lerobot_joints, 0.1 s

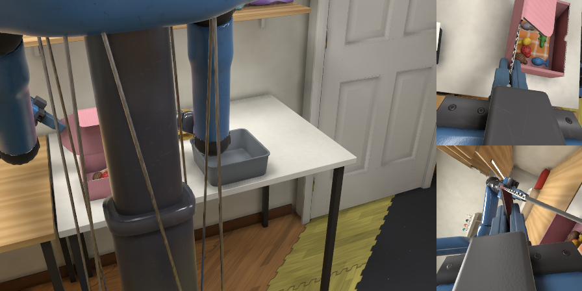R joints 14 3 74 105 -86 -45, 509 -102 998, 36 90 23, 55 0 -83, 9. L joints 10 21 85 47 -109 -86, 551 144 978, -1 -71 -71, -100 1 0, 7. Torso joints 746. Base. Camera -826 118 1584, 82 -31 -48, -37 -93 -3
{"right_j1.pos": 14.0, "right_j2.pos": 3.3, "right_j3.pos": 74.5, "right_j4.pos": 104.9, "right_j5.pos": -85.6, "right_j6.pos": -44.7, "right_grip.pos": 9, "left_j1.pos": 10.3, "left_j2.pos": 21.0, "left_j3.pos": 84.9, "left_j4.pos": 47.3, "left_j5.pos": -108.7, "left_j6.pos": -85.7, "left_grip.pos": 7, "t1.pos": 745.6, "forward.pos": 0.0, "left.pos": 0.0, "turn_left.pos": 0.0}

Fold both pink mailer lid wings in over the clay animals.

{"right_j1.pos": 14.3, "right_j2.pos": 0.8, "right_j3.pos": 80.7, "right_j4.pos": 101.5, "right_j5.pos": -82.6, "right_j6.pos": -32.4, "right_grip.pos": 34, "left_j1.pos": 10.3, "left_j2.pos": 21.0, "left_j3.pos": 84.9, "left_j4.pos": 47.3, "left_j5.pos": -108.7, "left_j6.pos": -85.7, "left_grip.pos": 8, "t1.pos": 745.5, "forward.pos": 0.0, "left.pos": -0.1, "turn_left.pos": 0.0}
